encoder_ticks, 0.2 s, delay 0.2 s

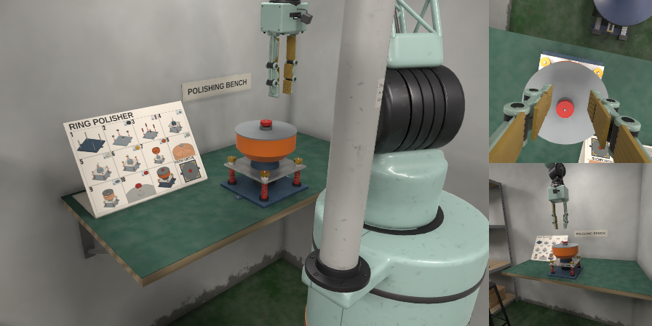R joints 28 20 122 0 37 148, 550 -280 364, 0 0 -100, -6 100 0, 54. Torso joints 227. Base. Camera -265 608 625, 68 -62 -39, -67 -74 1
2370,2280,3437,2048,2474,3735,54,227,0,0,2048

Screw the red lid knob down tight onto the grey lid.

done
